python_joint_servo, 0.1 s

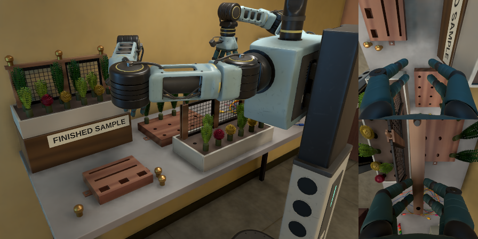R joints 109 43 -83 123 112 -99 91, 350 -111 269, 2 -1 -100, 99 -16 2, 17, tips 19 -17 130, 19 17 130, -19 17 130, -19 -17 130. L joints 91 65 -84 108 -87 97 32, 452 291 180, -1 0 -100, 98 -19 -1, 38, tips 19 27 131, 19 -27 131, -19 -27 131, -19 27 131. Torso joints 668. Base. Camera -289 842 552, 63 -66 -41, -73 -69 0
right.servo_j([1.908, 0.750, -1.453, 2.138, 1.951, -1.728, 1.589])
right.gripper.move(0.017)
right.move_thumb(0.019, -0.017, 0.130)
right.move_index(0.019, 0.017, 0.130)
right.move_middle(-0.019, 0.017, 0.130)
right.move_ring(-0.019, -0.017, 0.130)
left.servo_j([1.596, 1.143, -1.463, 1.881, -1.516, 1.693, 0.551])
left.gripper.move(0.038)
left.move_thumb(0.019, 0.027, 0.131)
left.move_index(0.019, -0.027, 0.131)
left.move_middle(-0.019, -0.027, 0.131)
left.move_ring(-0.019, 0.027, 0.131)
torso.move(0.668)
base.move(0.000, 0.000, 0.000)

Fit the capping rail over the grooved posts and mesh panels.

right.servo_j([1.941, 0.753, -1.431, 2.292, 2.036, -1.677, 1.748])
right.gripper.move(0.002)
right.move_thumb(0.019, -0.002, 0.124)
right.move_index(0.019, -0.006, 0.119)
right.move_middle(-0.019, -0.006, 0.120)
right.move_ring(-0.019, 0.006, 0.119)
left.servo_j([1.598, 1.141, -1.463, 1.880, -1.516, 1.694, 0.551])
